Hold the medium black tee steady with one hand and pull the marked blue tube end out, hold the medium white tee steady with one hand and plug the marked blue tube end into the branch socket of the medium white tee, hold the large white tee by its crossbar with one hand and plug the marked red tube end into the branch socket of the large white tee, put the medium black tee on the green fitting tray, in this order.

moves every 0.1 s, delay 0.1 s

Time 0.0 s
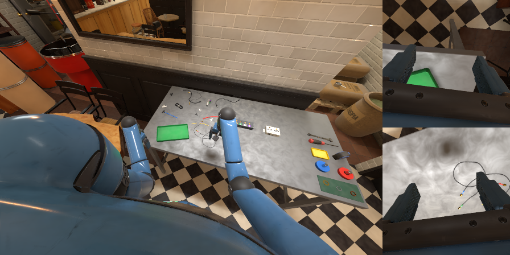C554 R544673349500600500407500537094e552639274 L419693351500600500407500537094e449654280

hold
B501501500
B504503500
R500500500 B509506500
B513509500
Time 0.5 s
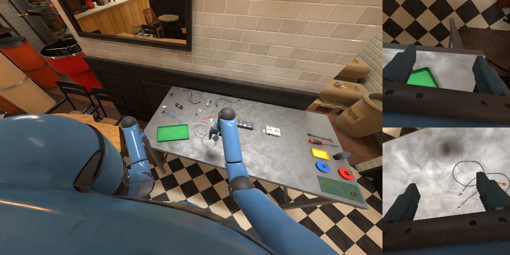C554 R543673350500600500407500537094e552639274 L419693352500600500407500537094e449654280

B517512500
B521515500
B525517500
B527519500
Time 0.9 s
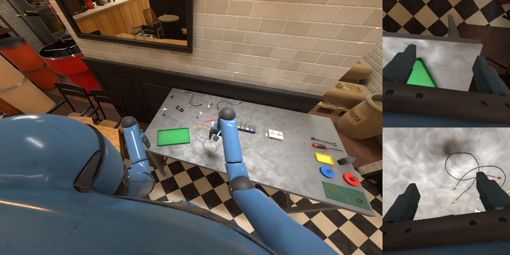C554 R544673349500600500407500537094e553639272 L419693351500600500407500537094e450654278

B529521501
B532523501
B534524500
B535525500
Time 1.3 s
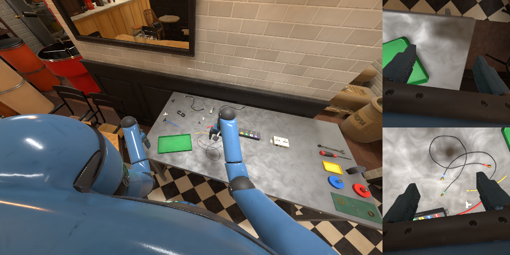C554 R544673349500600500407500537094e553639272 L419693351500600500407500537094e450654278

B536525500
B537525500
B536525500
B535525501
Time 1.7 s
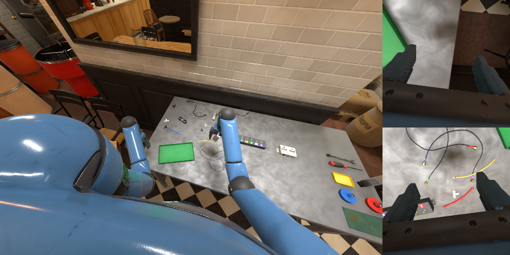C554 R544673349500600500407500537094e553639271 L419694351500600500407500537094e450654277

L500499499 B534524501
B532523500
B530521500
B527519500
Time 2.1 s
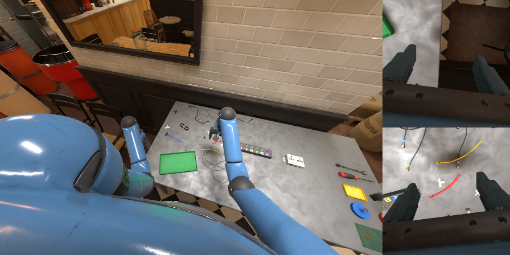C554 R544673349500600500407500537094e553639271 L419694351500600500407500537094e450654277

B524517500
B521515500
B517512500
B513509500
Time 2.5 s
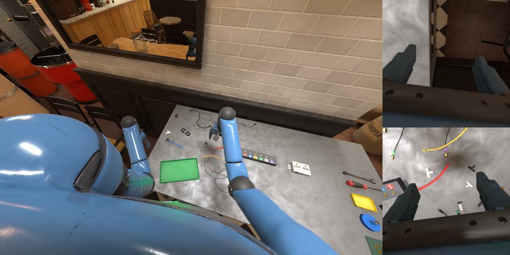C554 R544673349500600500407500537094e553639272 L419694351500600500407500537094e450654278

B508506500
B504503500
hold
hold
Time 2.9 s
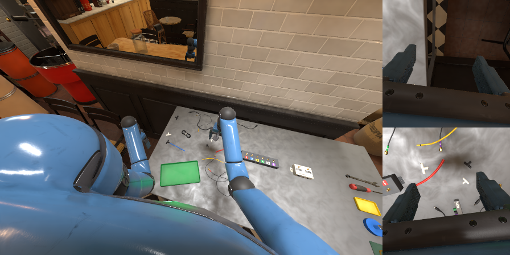C554 R544673349500600500407500537094e553639273 L419694351500600500407500537094e450654279

hold
hold
hold
R498502501503502501460 L503502503500496500460
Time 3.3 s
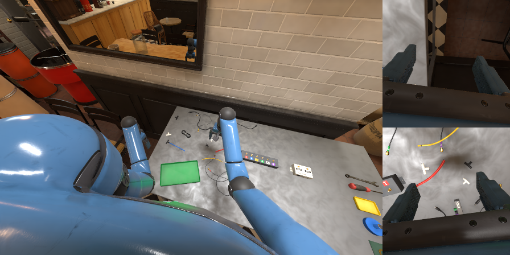C554 R544673349500600500407500537094e552639274 L419693351500600500407500537094e449654280

R495504501506505503460 L508503504500490500460
R491507500512509506460 L516505507500481500460
R487510501517513510500 L523507511500473500460
R483514502521517514460 L528508514500467500472
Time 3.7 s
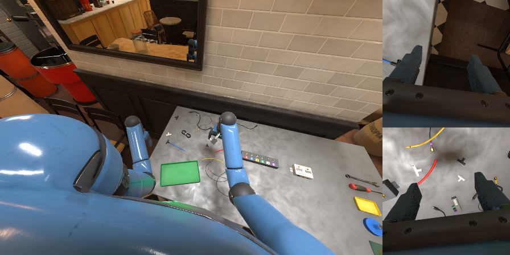C554 R541676349494599513412488545081e553643268 L424696354500600500401500516068e450654280

R481516502523519517460 L531510515500463500500
R479516502523519520462 L532511516501461500500
R479515503523518522500 L532511516501461500500
R479515503522516523500 L531511516500461499500
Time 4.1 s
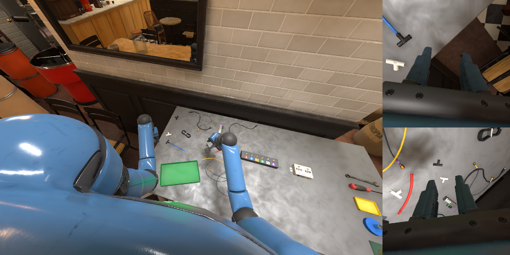C554 R532682351477585548435450557024e555652248 L437700361499600500408499461048e453654283

R480514502521514524500 L531511516500462499500
R483513502518512522500 L528510514500466500500
R487511501514509518500 L523508512501472500500
R491507501510505513500 L515505509501481500500
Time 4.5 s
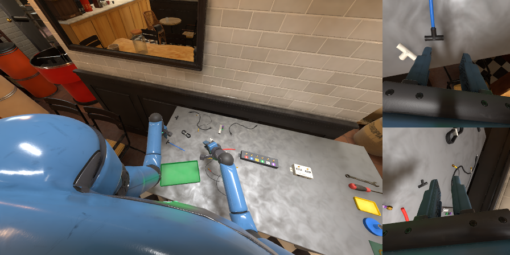C554 R524688351465558574469419549022e557656230 L450705368500600499441499419047e456652288

R495504500506503508500 L509503505500489499500
R497502500 L504501502500494499500
R499501500501500501500
hold
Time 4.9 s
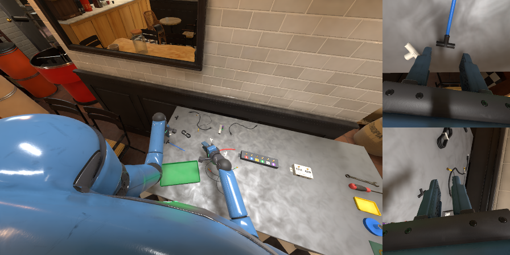C554 R522690351463548579479412544022e557657226 L454706370500600500455500411047e457651290

hold
L501507501
L502514502
L502518501
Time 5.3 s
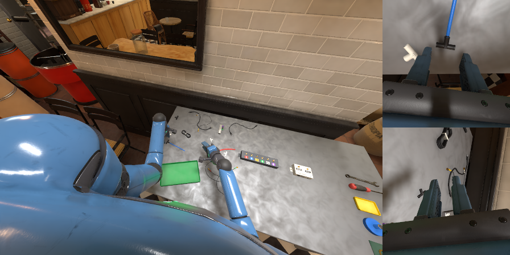C554 R522690352463548579479412543022e557657226 L454708370500600500454500411047e457651290

L500518500
L500513500
L500507500
L500503500
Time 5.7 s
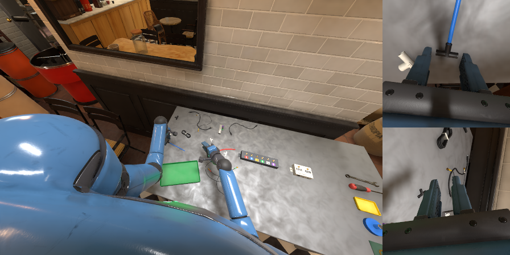C554 R522690352463548579479412543022e557657226 L454715370500600500454500411047e457651291

hold
hold
L500500500501500500460
L500500500501500500460
L500500499500500500460
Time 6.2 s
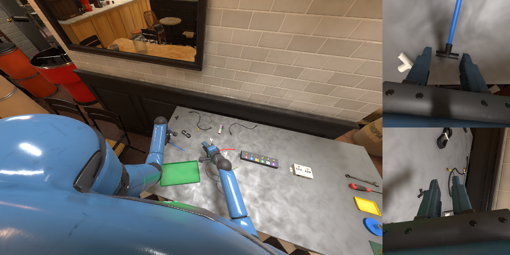C554 R522690352463548579479412543022e557657226 L454716370500600500454500411047e457651290

hold
hold
L500499500500500500465
hold
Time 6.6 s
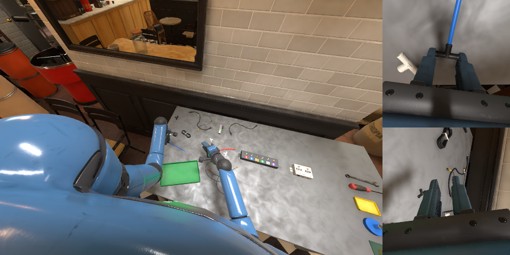C554 R522690352463548579479412543022e557657226 L454716370500600500454500411035e457651290

hold
L500500500
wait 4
R499500500 L500492500
R497500501 L502483499500499500500
R493500503 L509470498499494500500
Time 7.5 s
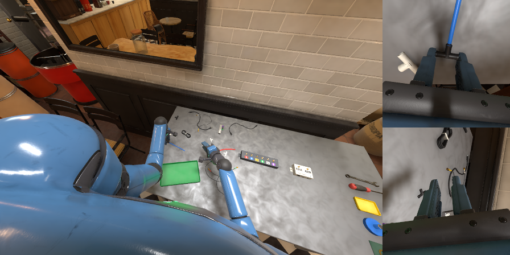C554 R522690352463548579479412543022e557657226 L454714370500600500454500411035e457651290

R488500505 L518461495498488500500
R481500508 L533463492496478499500
R476500511 L546473488494469498500
R474503515 L554485486493464499500
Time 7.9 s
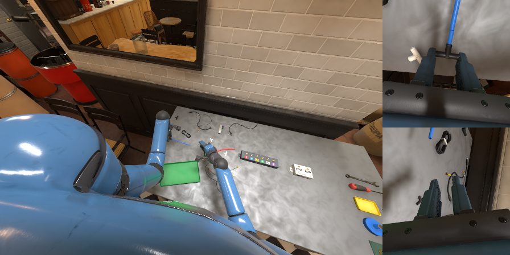C554 R517690354463548579479412543022e556656230 L462700368501600498472498404035e459651290

R475505518 L556494486492462500500
R478507518 L550499487493466500500
R482507517500501500500 L540500490495473501500
R488506514 L526499493497483500500
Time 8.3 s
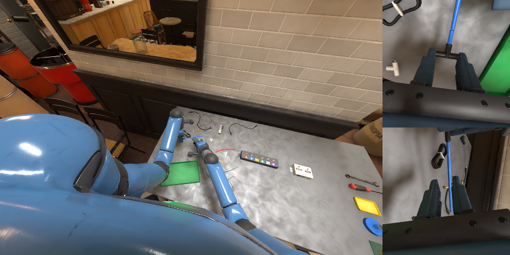C554 R506693361463548579479412543022e552655239 L485696363504599489525488404035e465650292

R493505510 L513499496498491500500
R495504507 L505500498499496500500
R497503506
R499502504
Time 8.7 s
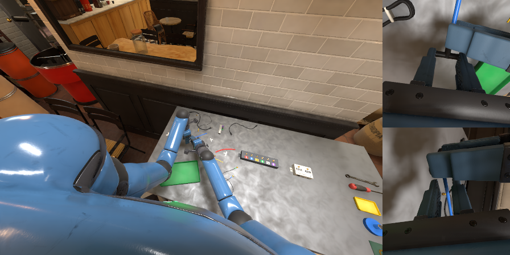C554 R502695366463548580480412544022e549653245 L493696361506599487541486410035e468650293

R499501502
hold
R500500500
hold
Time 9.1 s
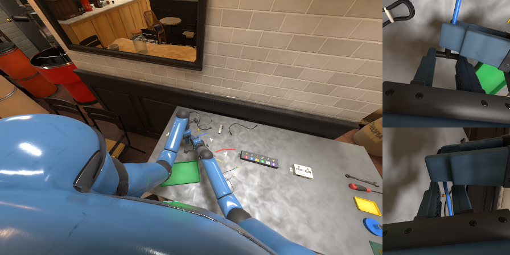C554 R501696367463548580480412543022e549652247 L493696361506599487541486410035e468650293

hold
R499501499500500501500
R499501499499500502478
hold
hold
